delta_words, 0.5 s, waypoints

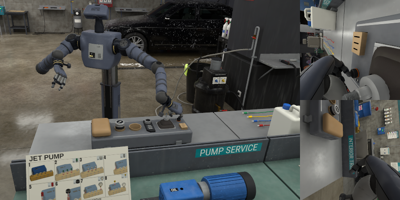R -557 593 1494, -35 81 -48, 81 -1 -59, 34, tips 15 13 124, 15 81 125, 7 43 74, -10 40 66, -22 39 60. L 204 777 1520, 4 78 62, -98 -9 18, 22, tips 15 -21 124, 14 -72 124, 6 -44 74, -10 -40 66, -21 -39 59. Base. Camera 914, 2 40 92, 100 -4 0

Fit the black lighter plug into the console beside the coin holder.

R right 6 near 5 tipaway 0 close 1t500500500i500501500m500500500r500500500l500500500 L left 22 up 48 near 20 tipnear 1 cw 7 tipleft 1 open 25t499513500i504478502m500500500r500500500l500500500 B500500500
